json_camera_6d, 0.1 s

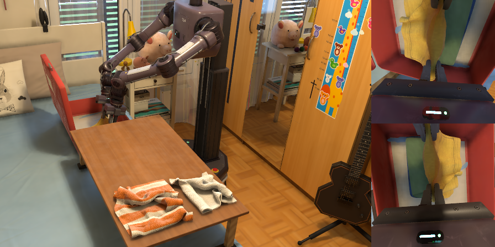R -464 -39 2200, -10 99 6, -83 -5 -55, 7. L -408 12 2109, -26 92 30, 83 5 56, 10. Base. Camera 1751, 6 -87 -49
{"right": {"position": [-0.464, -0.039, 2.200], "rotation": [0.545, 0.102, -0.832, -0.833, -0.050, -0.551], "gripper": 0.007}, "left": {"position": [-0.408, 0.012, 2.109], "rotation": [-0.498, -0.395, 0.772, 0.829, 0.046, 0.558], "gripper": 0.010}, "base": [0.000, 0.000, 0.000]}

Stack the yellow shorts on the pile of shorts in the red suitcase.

{"right": {"position": [-0.451, -0.029, 2.215], "rotation": [0.520, 0.101, -0.848, -0.854, 0.021, -0.521], "gripper": 0.001}, "left": {"position": [-0.395, 0.022, 2.124], "rotation": [-0.485, -0.396, 0.779, 0.853, -0.021, 0.521], "gripper": 0.006}, "base": [0.000, 0.000, 0.000]}
